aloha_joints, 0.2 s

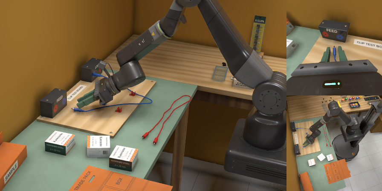R joints 1 52 83 115 23 50, 724 91 851, 78 33 -53, 39 -92 0, 26. Torso joints 413. Base. Camera 19 1468 1662, 28 -85 -45, -94 -34 5
[0.022, 0.901, 1.441, 2.000, 0.395, 0.880, 0.23, 0.413, 0.000, 0.000, 0.000]

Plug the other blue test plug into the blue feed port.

[0.031, 0.928, 1.447, 2.105, 0.432, 0.766, 0.23, 0.413, 0.000, 0.000, 0.000]
